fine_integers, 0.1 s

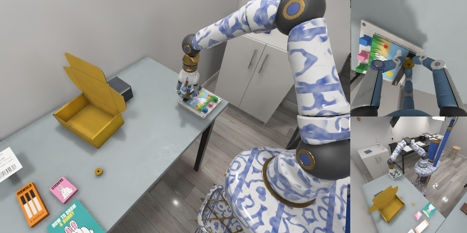R 533 -184 54, -1 0 -100, 98 -20 -1, 20, tips 0 -18 146, 16 9 146, -15 9 146. Base. Camera 257 358 651, 33 -53 -78, -84 -55 2
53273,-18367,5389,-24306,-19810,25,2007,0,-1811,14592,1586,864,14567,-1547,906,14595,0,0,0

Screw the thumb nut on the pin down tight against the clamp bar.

53282,-18364,5410,-28544,-12961,15,531,0,-618,14055,-24,139,13706,106,-171,13647,-14,-18,-1
